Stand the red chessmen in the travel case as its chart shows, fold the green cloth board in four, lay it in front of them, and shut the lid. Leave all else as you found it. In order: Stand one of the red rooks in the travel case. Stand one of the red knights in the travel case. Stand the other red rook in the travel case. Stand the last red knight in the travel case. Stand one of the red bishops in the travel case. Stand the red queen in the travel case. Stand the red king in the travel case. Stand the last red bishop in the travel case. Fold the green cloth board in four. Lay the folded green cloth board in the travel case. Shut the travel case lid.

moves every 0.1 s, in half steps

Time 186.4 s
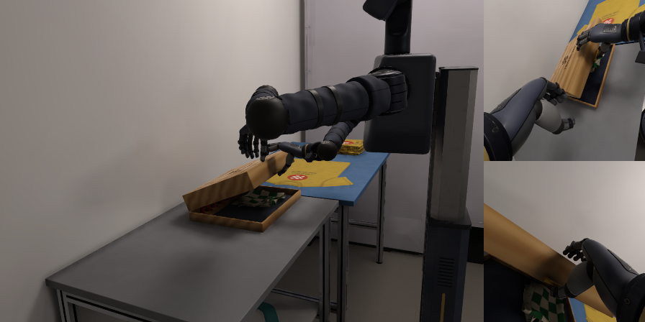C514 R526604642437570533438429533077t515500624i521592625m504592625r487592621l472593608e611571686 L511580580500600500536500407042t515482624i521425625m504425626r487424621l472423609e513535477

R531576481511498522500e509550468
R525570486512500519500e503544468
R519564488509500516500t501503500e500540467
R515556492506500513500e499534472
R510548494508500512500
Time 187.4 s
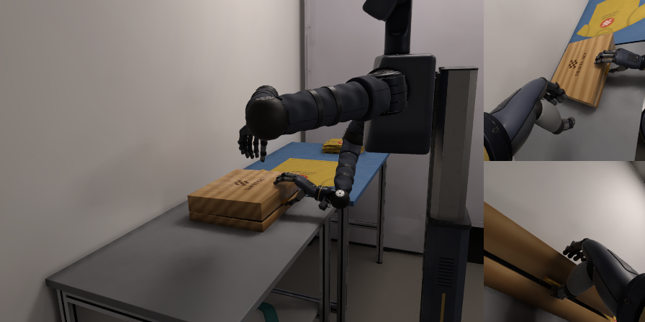C514 R534632638421545541460411521077t515500624i521592625m504592625r487592621l472593608e612588672 L511580580500600500536500407042t515482624i521425625m504425626r487424621l472423609e513535477

R501510499503500503500
R500508500t501504501
R500508500
R500506500t501505500
R500506500
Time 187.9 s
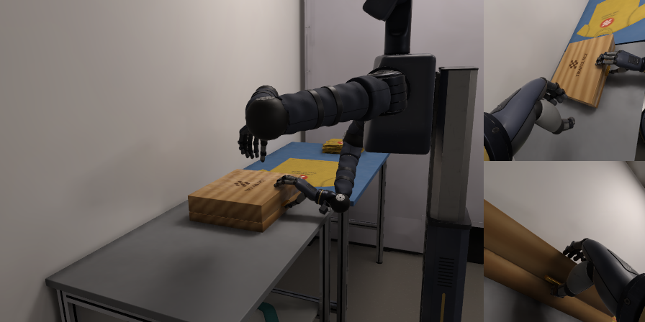C514 R535634637420543542461410520075t515503625i521592625m504592625r487592621l472593608e612589670 L511580580500600500536500407042t515482624i521425625m504425626r487424621l472423609e513535477

Rt500502500
R500502500
Rt499499500
Rt499498500
R500500500t499497500
hold
R507500496
R522498489
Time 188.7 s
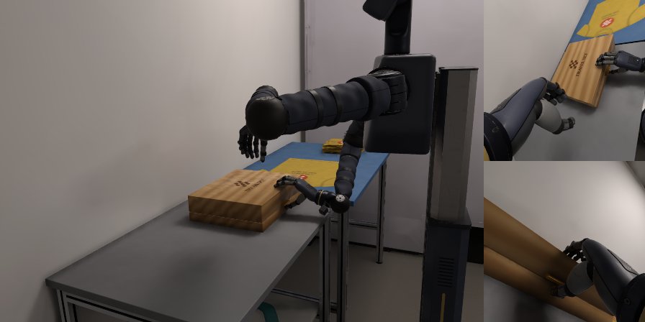C514 R535635637420544542461410520076t515501625i521592625m504592625r487592621l472593608e612589670 L511580580500600500536500407042t515482624i521425625m504425626r487424621l472423609e513535477

R535482482496500496500e529500506
R540456478492500485500e540488524
R532432485487502477500e532470539
R517414493482502468500e520456546
R504412499482500468500e510454545
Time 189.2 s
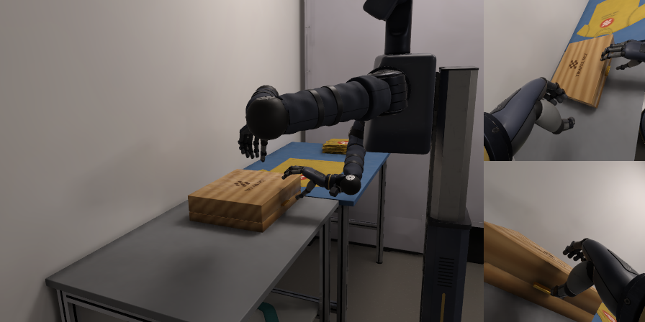C514 R544622633430560538447420529076t515501625i521592625m504592625r487592621l472593608e620584677 L511580580500600500536500407042t515482624i521425625m504425626r487424621l472423609e513535477

R500422497485498471500e504460534
R500438497489500478500e497472524
R501454499491500484500
R503474500495500491500
R500488500
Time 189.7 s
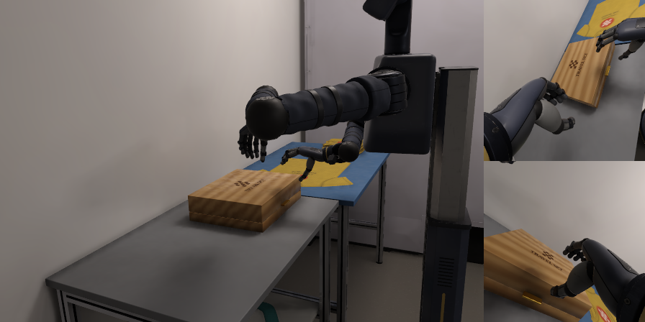C514 R544608632443576530432436536076t515501625i521592625m504592625r487592621l472593608e620577683 L511580580500600500536500407042t515482624i521425625m504425626r487424621l472423609e513535477

R500498500500500500500
hold
hold
hold
hold
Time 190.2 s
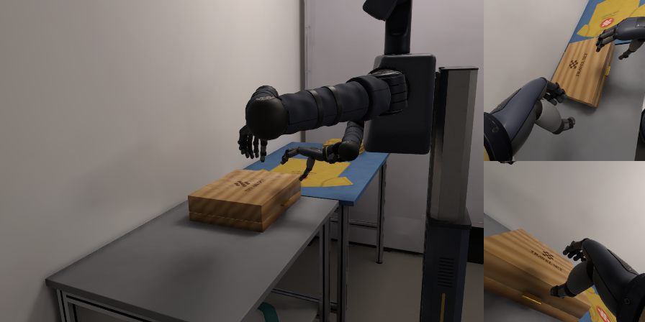C514 R544607632443577530432436536076t515501625i521592625m504592625r487592621l472593608e620577683 L511580580500600500536500407042t515482624i521425625m504425626r487424621l472423609e513535477

hold
hold
hold
hold
hold
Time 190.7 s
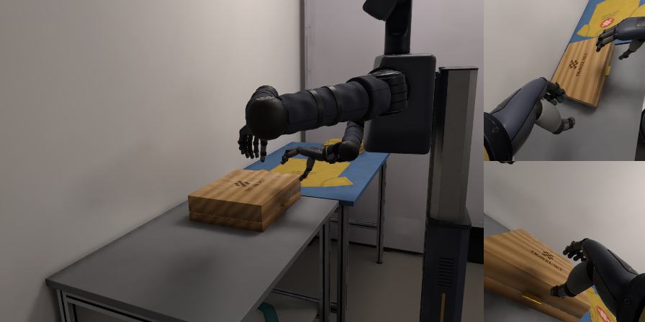C514 R544607632443577530432436536076t515501625i521592625m504592625r487592621l472593608e620577683 L511580580500600500536500407042t515482624i521425625m504425626r487424621l472423609e513535477

done
